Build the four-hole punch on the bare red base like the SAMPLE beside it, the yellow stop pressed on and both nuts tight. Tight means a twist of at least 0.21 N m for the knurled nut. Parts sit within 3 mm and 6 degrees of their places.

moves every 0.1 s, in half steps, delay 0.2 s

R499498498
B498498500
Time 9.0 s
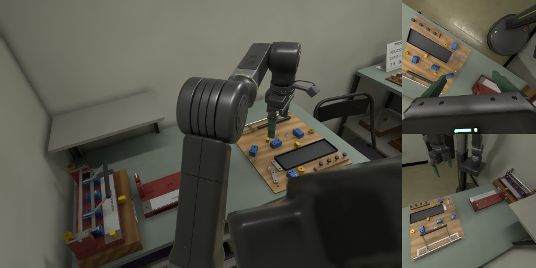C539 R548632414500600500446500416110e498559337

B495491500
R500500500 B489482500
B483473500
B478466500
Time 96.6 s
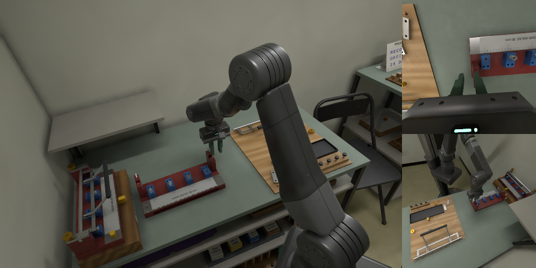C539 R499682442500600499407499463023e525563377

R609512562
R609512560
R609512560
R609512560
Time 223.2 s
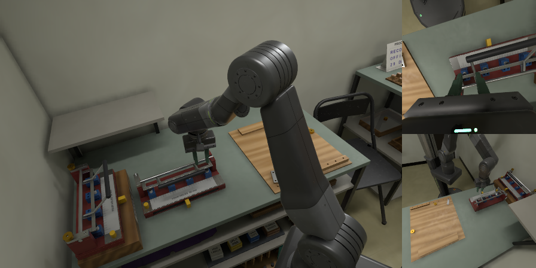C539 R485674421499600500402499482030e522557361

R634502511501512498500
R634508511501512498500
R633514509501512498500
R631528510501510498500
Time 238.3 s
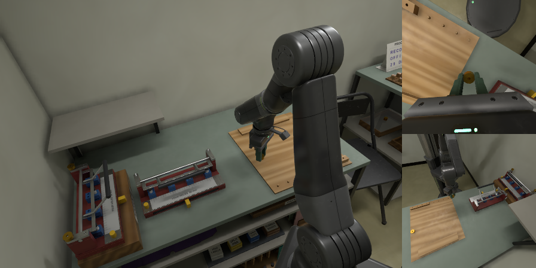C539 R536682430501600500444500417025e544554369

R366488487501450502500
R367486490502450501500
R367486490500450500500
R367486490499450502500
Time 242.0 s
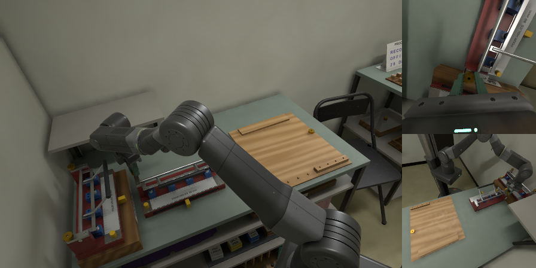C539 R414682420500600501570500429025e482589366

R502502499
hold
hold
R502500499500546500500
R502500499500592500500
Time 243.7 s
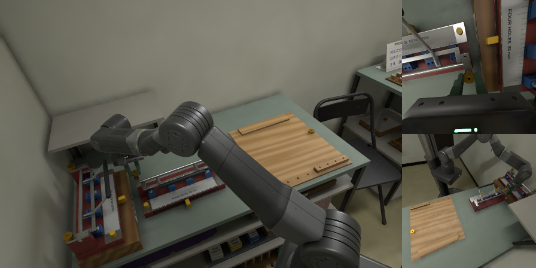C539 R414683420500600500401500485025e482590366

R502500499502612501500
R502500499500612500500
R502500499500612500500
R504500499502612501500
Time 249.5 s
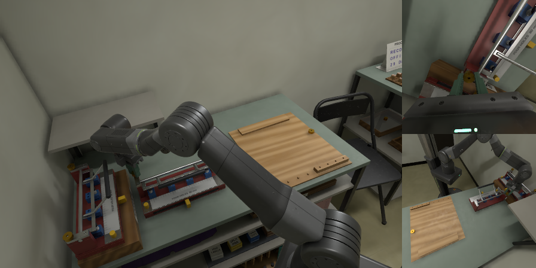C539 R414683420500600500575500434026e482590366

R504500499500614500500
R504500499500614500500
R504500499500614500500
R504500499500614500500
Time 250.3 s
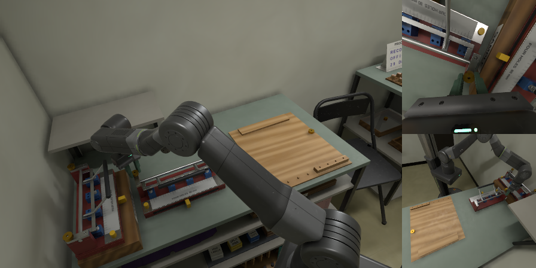C539 R414683420500600500425500434025e482590366

R503500497500614500500
R503500497500614500500
R502500499500614500500
R502500499500616500500
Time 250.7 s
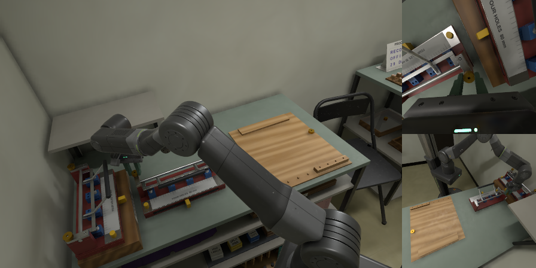C539 R414683420500600500401500513025e482590366

R502500499500616500500
R502500499500614500500
R502500499502614501500
R502500499502614501500
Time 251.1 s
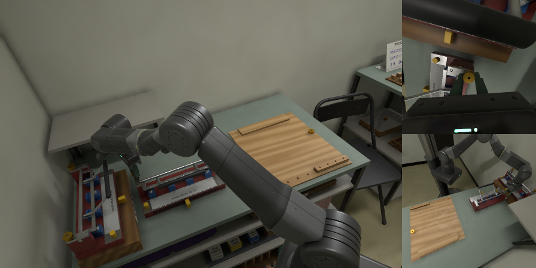C539 R414683420500600500444500583025e482590366

R502500499500590500500
R502500499500546500500
hold
hold
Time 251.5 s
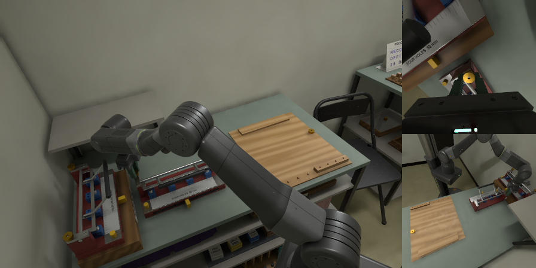C539 R414684420500600500518500598025e482590366

R502500499500498500508
hold
hold
R500498500
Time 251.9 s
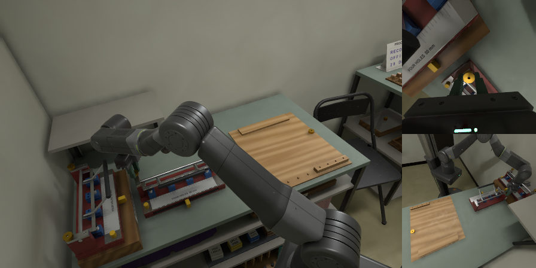C539 R414684420500600500523500597025e482590366

R500496500500492500500
R502498499500454500500
R502498499500412500500
R502498499500390500500
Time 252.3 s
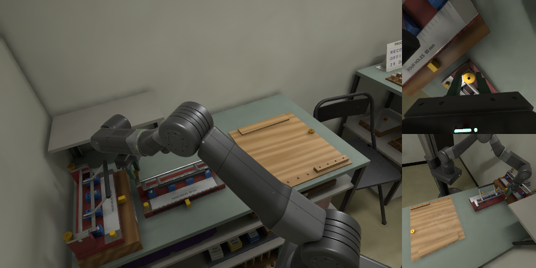C539 R414684420501600500521500598033e482590366

R500498500500386500500
R500498500500384500500
R502498499500384500500
R502498499498386499500
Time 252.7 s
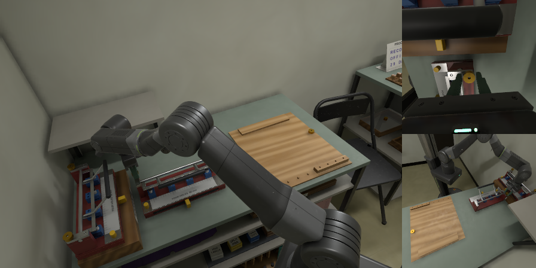C539 R414684420500600501450500587033e482590366

R502498499498386499500
R502500501500386500500
R502498499500386500500
R502498499500386500500
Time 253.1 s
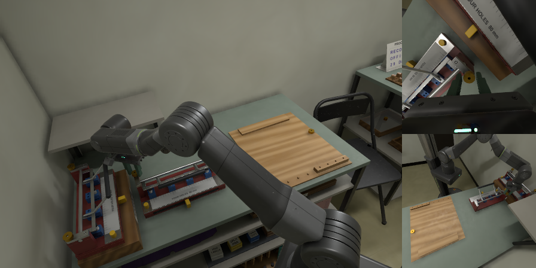C539 R414684420500600500402500520033e482590366

R501498498500386500500
R502498499500386500500
R502498499500386500500
R502498501500386500500
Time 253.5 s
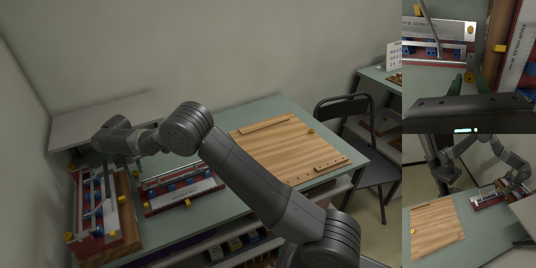C539 R414684420500600500420500440033e482590366

R500498500500384500500
R501500498501384498500
R502500499501386498500
R502498499500386500500
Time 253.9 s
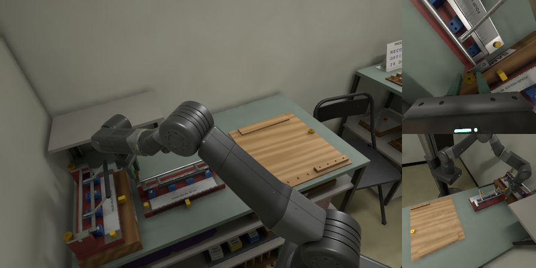C539 R414684420500600500492500400033e482590366

R502498501500386500500
R502498499500386500500
R502498499500386500500
R502498499500386500500
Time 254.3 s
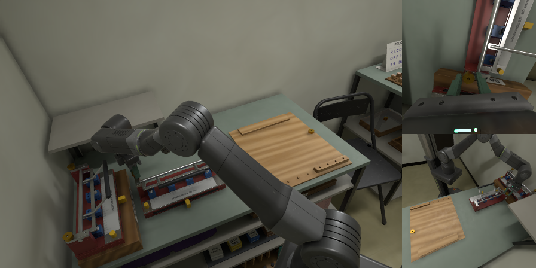C539 R414684420500600501569500428033e482590366

R502498501500386500500
R500498500500384500500
R501498498500392500500
R502498499500432500500
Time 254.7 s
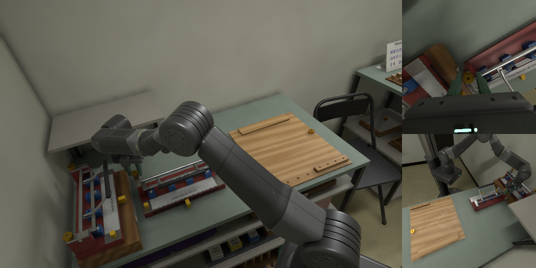C539 R414684420500600500600500504033e482590366

R502498499500476500489
hold
R501500498500500500500
hold
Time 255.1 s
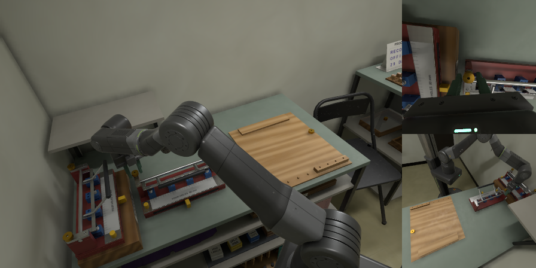C539 R414684420500600500585500552033e482590366

R502498501500508500500
R502498501500548500500
R502500501500590500500
R502500501500610500500
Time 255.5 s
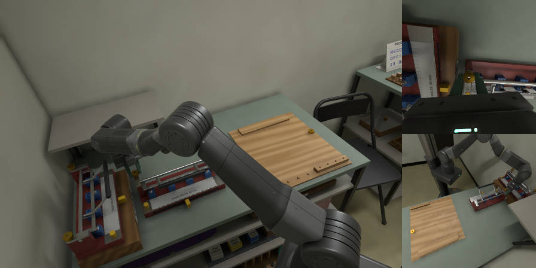C539 R414684420500600500586500551025e482590366

R502500499500614500500
R502500499500614500500
R502500499500614500500
R504500499500614500500
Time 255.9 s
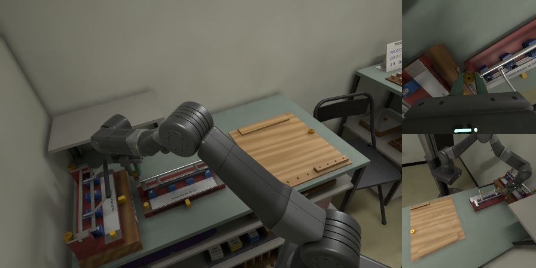C539 R414684420500600500598500480025e482590366

R504500499500614500500
R504500499500616500500
R504500499500616500500
R504500499500614500500
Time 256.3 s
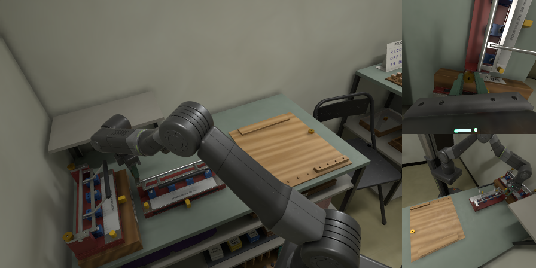C539 R414684420500600500550500414025e482590366

R504500499500614500500
R504500499501614498500
R504500499501614498500
R504500499500614500500
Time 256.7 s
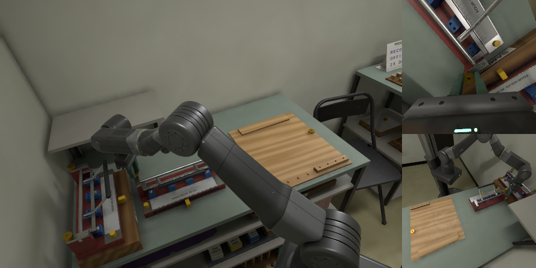C539 R414684420500600500468500405025e482590366

R504500499500614500500
R502500499500616500500
R502500499500616500500
R502500499500614500500
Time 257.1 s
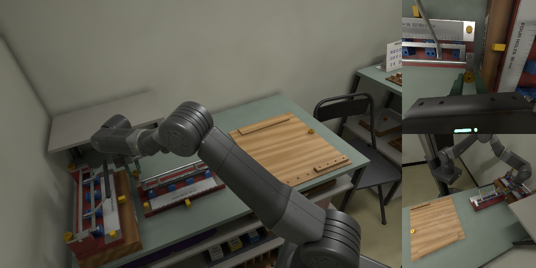C539 R414684420500600500408500460025e482590366

R502500499500614500500
R502500499502614501500
R502500499502614501500
R502500499500614500500
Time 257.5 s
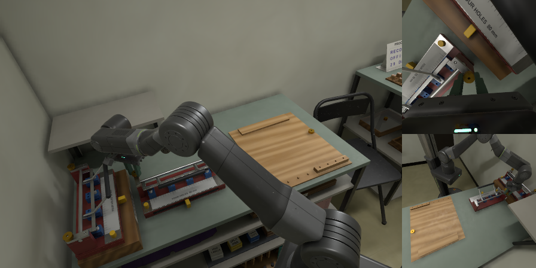C539 R414684420500600500410500543025e482590366

R502500499500614500500
R502500499500614500500
R502500499500608500500
R502500499500568500500
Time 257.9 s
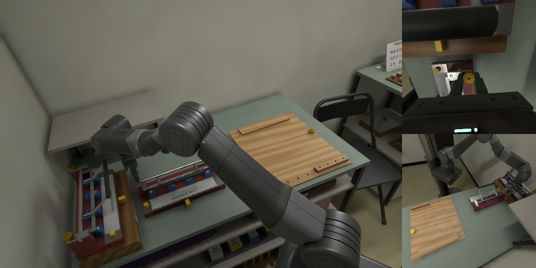C539 R414684420500600500471500596025e482590366

R502500499500526500500
hold
hold
R502500499500498500508
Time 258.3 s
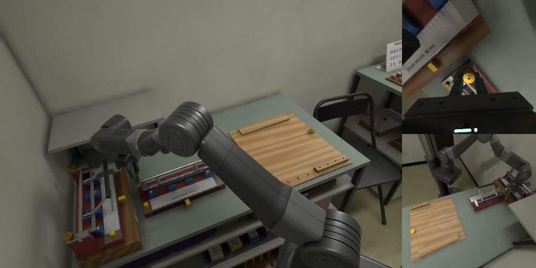C539 R414684420500600500523500597025e482590366

hold
hold
hold
R502498501500492500500
R502496501500452500500
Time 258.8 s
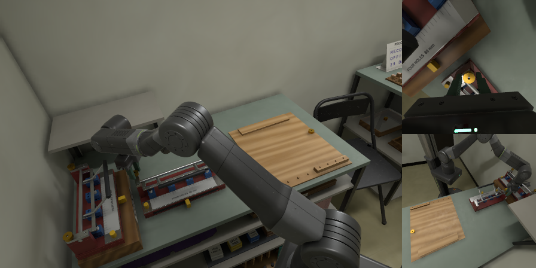C539 R414684420501600500523500597033e481590366

R500498500500410500500
R501498498500390500500
R502498499500386500500
R502498499499386502500
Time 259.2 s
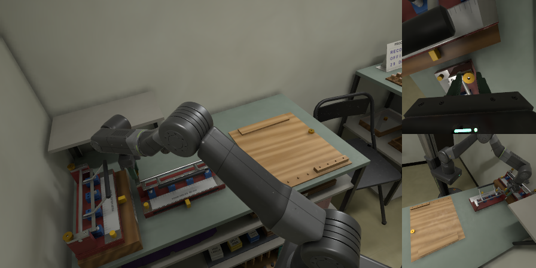C539 R414684420501600500479500598033e481590366

R502498499500386500500
R502498499500386500500
R501498498500386500500
R502498501498386499500
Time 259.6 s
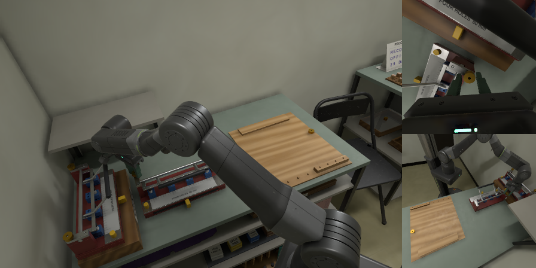C539 R414684420500600501413500549033e482590366

R502498501500384500500
R502498501500384500500
R501498498500386500500
R501500498500386500500
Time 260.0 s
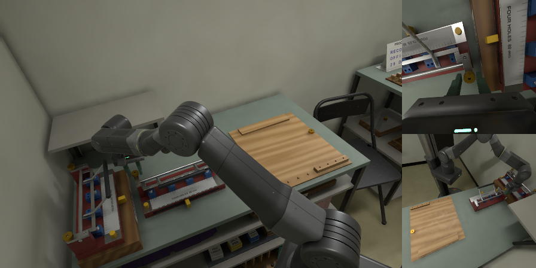C539 R414684420500600500406500467033e482590366

R502500499500386500500
R502498499501386498500
R502498499501386498500
R501498498500386500500
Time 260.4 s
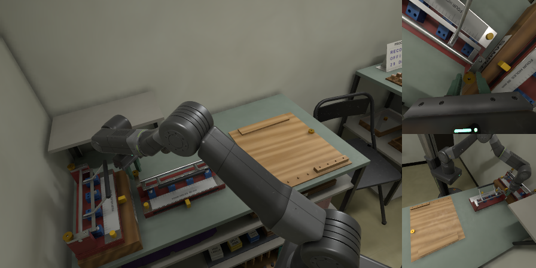C539 R414684420500600500462500408033e482590366

R502498499500386500500
R502498501500386500500
R502498501500384500500
R502498499500384500500
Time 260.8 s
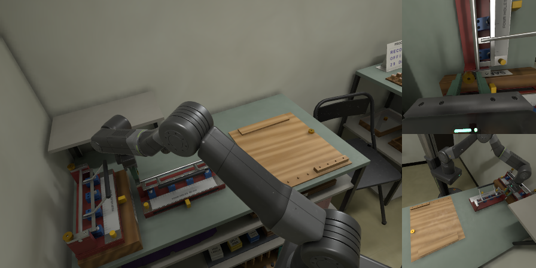C539 R414684420500600500543500410033e482590366

R502498499500386500500
R501498498500386500500
R500498500500386500500
R502498499500386500500
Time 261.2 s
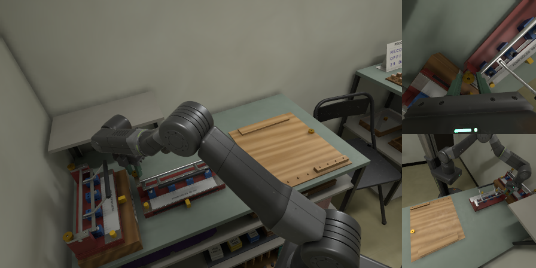C539 R414684420500600500596500473033e482590366

R502498499500394500500
R502498499500432500500
R502500499500474500489
hold
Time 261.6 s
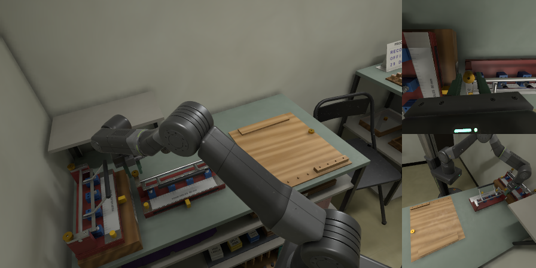C539 R414684420500600500587500549033e482590366

hold
hold
R502498501
hold
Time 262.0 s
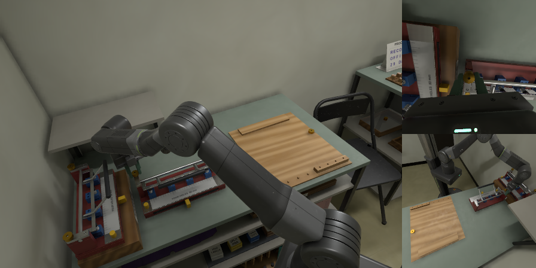C539 R414684420500600500585500553025e482590366

R502498501500508500500
R502498501500548500500
R502498501500590500500
R502498501500610500500
R502498501500614500500
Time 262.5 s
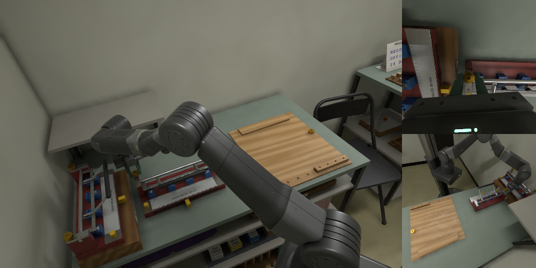C539 R414684420500600500591500541025e482590366

R502498501500616500500
R504498501500616500500
R504498501502616501500
R504498501502616501500
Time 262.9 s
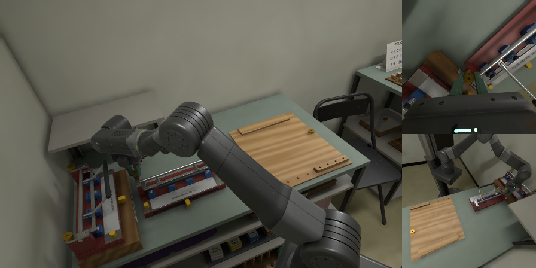C539 R414684420500600500592500461025e481590366

R504498499500616500500
R504498499500616500500
R504498499500616500500
R504498499500616500500
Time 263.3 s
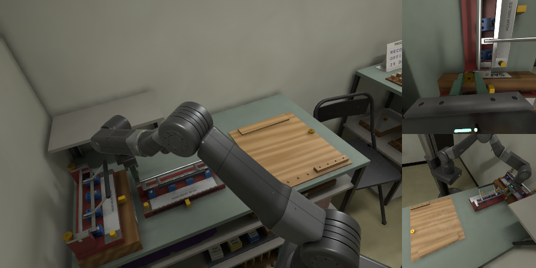C539 R414684420500600500532500405025e482590366

R504498499500614500500
R504498499500614500500
R504498499500616500500
R504498499500616500500
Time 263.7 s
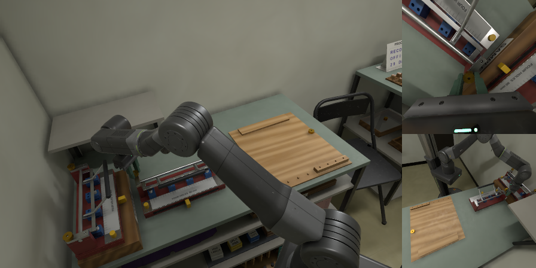C539 R414684420500600500450500413025e481590366

R504498499500616500500
R505498497500616500500
R503498497500616500500
R503498497500616500500
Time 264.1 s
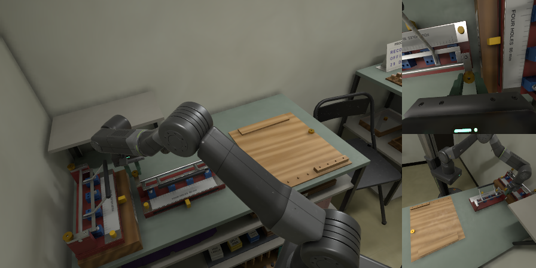C539 R414684420500600500402500480025e481590366

R502498499500614500500
R502498499502614501500
R502498499502616501500
R502498499500616500500
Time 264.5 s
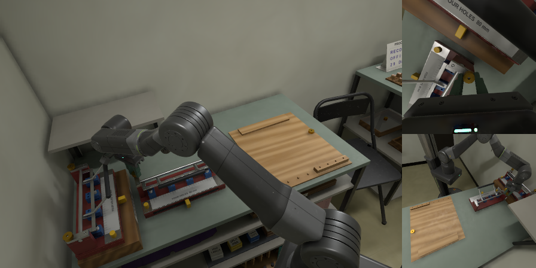C539 R414684420500600500420500560025e481590366

R502498499500614500500
R502498499500606500500
R502498499500568500500
hold
